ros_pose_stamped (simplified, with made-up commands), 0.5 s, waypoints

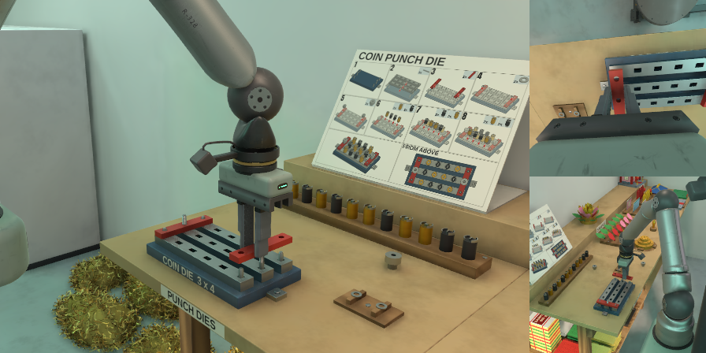R 367 -343 80, 0 0 -100, 1 100 0, 21. Base. Camera -116 -861 405, 67 69 -29, 72 -69 1
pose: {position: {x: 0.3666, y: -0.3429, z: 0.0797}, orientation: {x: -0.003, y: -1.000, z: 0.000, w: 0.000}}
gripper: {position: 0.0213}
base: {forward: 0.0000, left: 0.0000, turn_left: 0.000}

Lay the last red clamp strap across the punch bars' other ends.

pose: {position: {x: 0.3663, y: -0.3431, z: 0.0688}, orientation: {x: -0.006, y: -1.000, z: 0.000, w: 0.000}}
gripper: {position: 0.0003}
base: {forward: 0.0000, left: 0.0001, turn_left: 0.000}
